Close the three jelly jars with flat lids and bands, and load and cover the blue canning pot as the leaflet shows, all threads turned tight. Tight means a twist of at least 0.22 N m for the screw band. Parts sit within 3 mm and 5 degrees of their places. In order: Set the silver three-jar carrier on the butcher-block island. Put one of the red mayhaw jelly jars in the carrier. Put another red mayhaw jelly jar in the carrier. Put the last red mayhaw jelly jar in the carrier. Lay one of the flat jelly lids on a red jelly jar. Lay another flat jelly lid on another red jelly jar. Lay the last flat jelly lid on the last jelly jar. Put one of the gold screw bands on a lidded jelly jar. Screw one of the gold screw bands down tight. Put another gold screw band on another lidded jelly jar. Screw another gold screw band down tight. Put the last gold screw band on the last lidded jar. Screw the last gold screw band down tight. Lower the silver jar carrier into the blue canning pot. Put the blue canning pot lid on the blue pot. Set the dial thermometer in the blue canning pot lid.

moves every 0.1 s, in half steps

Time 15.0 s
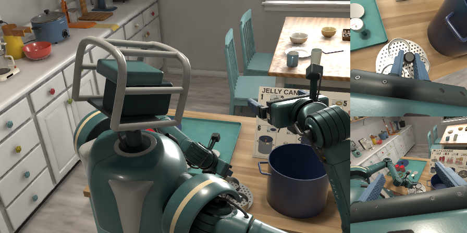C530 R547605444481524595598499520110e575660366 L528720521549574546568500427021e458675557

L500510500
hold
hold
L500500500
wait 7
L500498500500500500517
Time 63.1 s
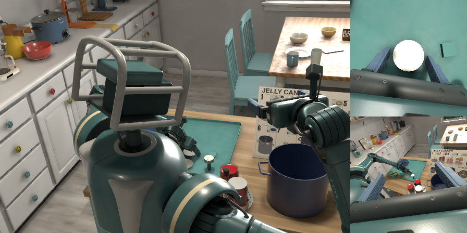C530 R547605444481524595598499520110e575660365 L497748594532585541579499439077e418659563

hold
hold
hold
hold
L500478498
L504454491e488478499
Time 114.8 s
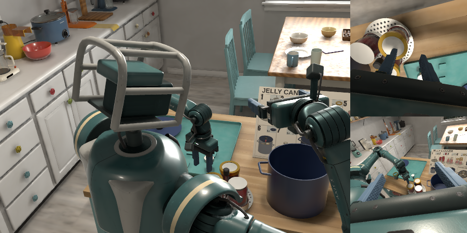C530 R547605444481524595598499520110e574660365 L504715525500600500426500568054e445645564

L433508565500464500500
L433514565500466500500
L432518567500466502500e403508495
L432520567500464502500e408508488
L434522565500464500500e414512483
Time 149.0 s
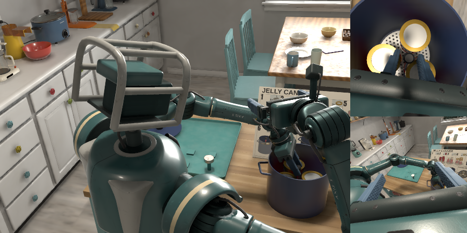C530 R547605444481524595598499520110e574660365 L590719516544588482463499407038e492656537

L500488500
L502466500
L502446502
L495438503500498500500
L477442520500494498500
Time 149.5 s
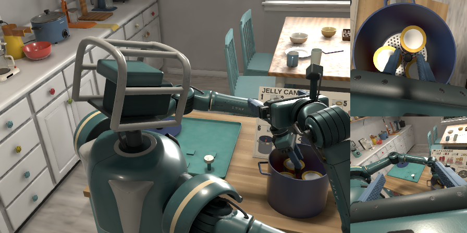C530 R547605444481524595598499520110e574660365 L590709516544588482463500407038e492650538

L455454539498490498500
L436472558499486496500
L426486566499486496517
L421498569499486496500
L421504569498486498500
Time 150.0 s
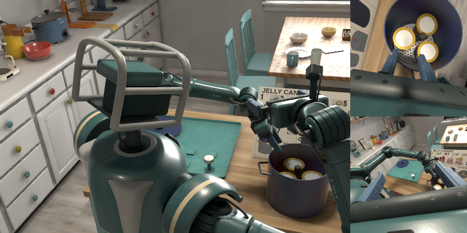C530 R547605444481524595598499520110e574660365 L573702531550586487475500403048e473644554

L421508571498484498500
L419510572499484496500e410498538
L419512570499486496500e407498531
L421514569499486496500e411502523
L421516571499484496500
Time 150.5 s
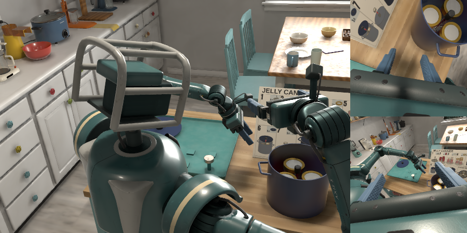C530 R547605444481524595598499520110e574660365 L551705550555584494489500401055e448644563

L421518571499484496500
L423520569498486498500
L423520571499486496500
L421520571499484496500
L419520570501484496500
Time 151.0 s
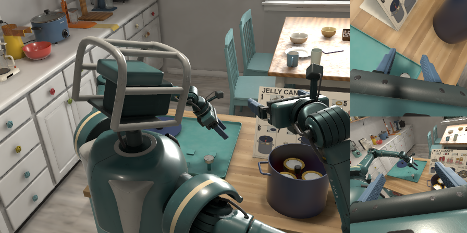C530 R547605444481524595598499520110e574660365 L530710569559581501504499400055e424648565

L421520569501486496500
L421522571501486496500
L423522571501484496500e439508480
L423524569501484496500e444506484
L421524571501484496500e449508483
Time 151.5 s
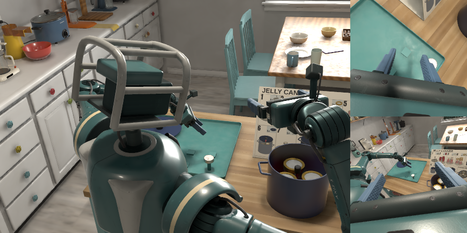C530 R547605444481524595598499520110e574660365 L508716588561578511518499402055e406652561

L421524571501486496500e455508482
L423524571501486496500
L423524569501484496500
L421526571501484496500
L421526571501484494500
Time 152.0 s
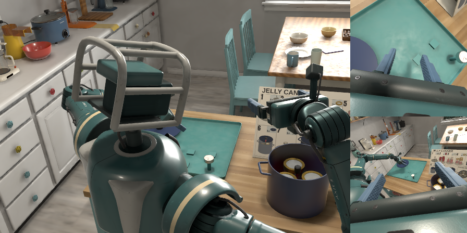C530 R547605444481524595598499520110e574660365 L487722607562576520532499405055e396654556

L423526571503484495500
L423526573503484497500
L423526571503486497500
L425526570503486497500
L425528570503484497500
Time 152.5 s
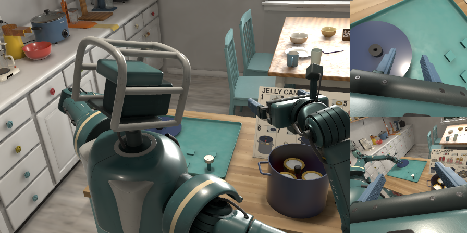C530 R547605444481524595598499520110e574660365 L466730627562573530545499411055e394656555

L431528565503486497500
L441524557503488497500
L460520542500490498500
L478512524
L492504508502498500500
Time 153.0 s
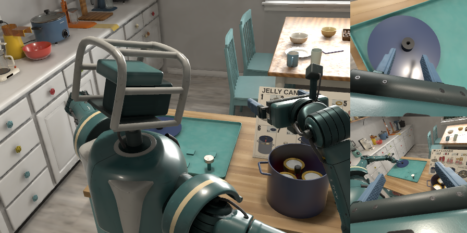C530 R547605444481524595598499520110e574660365 L452735640560571537553499415055e399660557

hold
hold
L518512512
L534526524e553520520
L542534525
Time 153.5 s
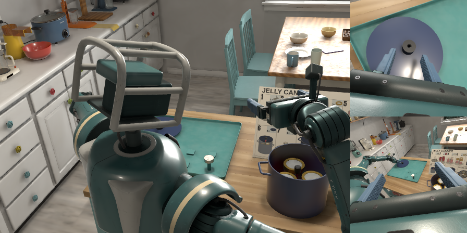C530 R547605444481524595598499520110e574660365 L456738642560571537553499415055e404663559

L536530524500500500500
L527528516
L520520513
L511512506
hold
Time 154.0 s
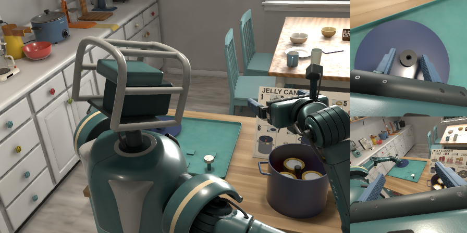C530 R547605444481524595598499520110e574660365 L463745647560571537553499415055e416670561

hold
L498500500500500500466
L500500500
hold
hold
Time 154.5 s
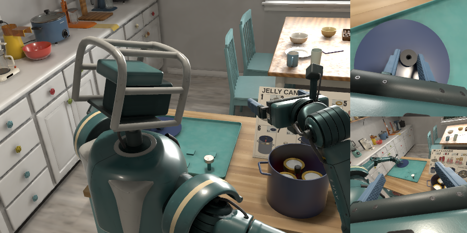C530 R547605444481524595598499520110e574660365 L462745647560571537553499415034e416670561

hold
hold
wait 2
L500476498
L505452495
L518438475500498500500
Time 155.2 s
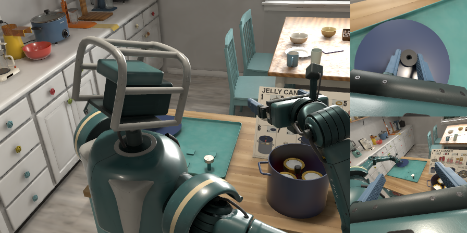C530 R547605445481525595598499520110e574660365 L463740646560571537553499415033e413666561

L535438452500496498500
L549440435500496498500
L555448426498496498500
L557458428498496498500
L556464432
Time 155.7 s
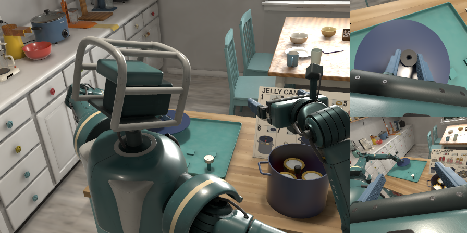C530 R547605444481524595598499520110e574660365 L475726630558571540557499418033e399652558

Re500500498 L553466434500496500500e491474496
L554468432e492486498
L556466430500496500500e492500498
L557468428498494500500e496506501
Re500500502 L563466426500494498500e505510503
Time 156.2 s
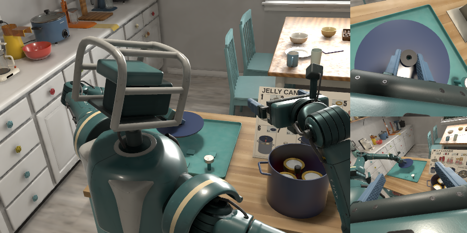C530 R547605444481524595598499520110e574660365 L490718611556572541560499420033e397650557

L566468422500496498500
L566470422500496498500
L566470422500494498500
L564472422500494500500
L564474422500496500500
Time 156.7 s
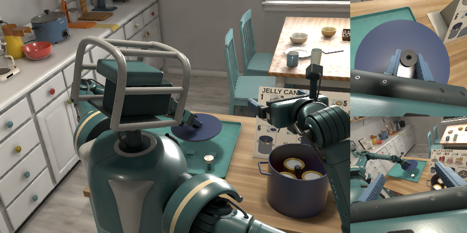C530 R547605444481524595598499520110e574660365 L507710590554571545564499423033e406649560

L566476424500496500500e571482520
L568476425500496500500e578478519
L568474425500496500500e585480515
L566478422498496500500e588484509
L568478423500496500500e598484503
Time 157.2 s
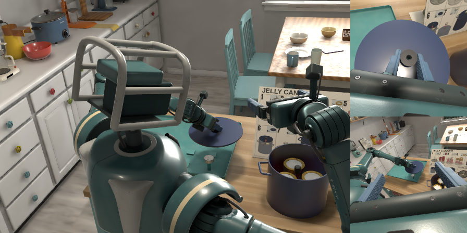C530 R547605444481524595598499520110e574660365 L525704569552571547567499426033e428645565

L570480425500496500500e599484497
L572480426500496498500e605484488
L570482425500496498500
L572482424500496500500
L572484426500496500500
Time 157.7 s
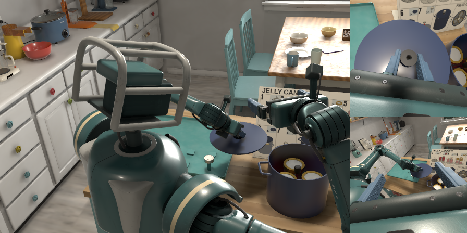C530 R547605444481525595598499520110e574660365 L545699549550571550571500429033e456641561

L573484428500496500500e597490458
L575486428500496500500e597492450
L574486432500496498500e590496444
L572490434500496498500
L568492441
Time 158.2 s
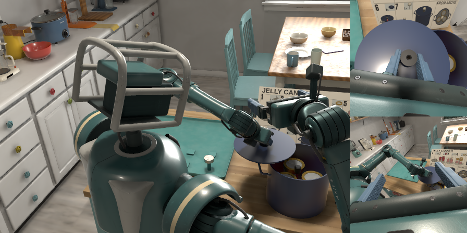C530 R547605444481524595598499520110e574660365 L565696531547571552574500433033e481640547

L557496453500498500500
L540498468
L518496485
L503496497500500498500
hold
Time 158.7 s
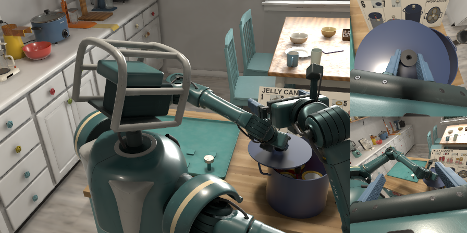C530 R547605444481524595598499520110e574660365 L574696523547571553575500434033e490642539

hold
L522502495
L544504487
L560508480
L564510479
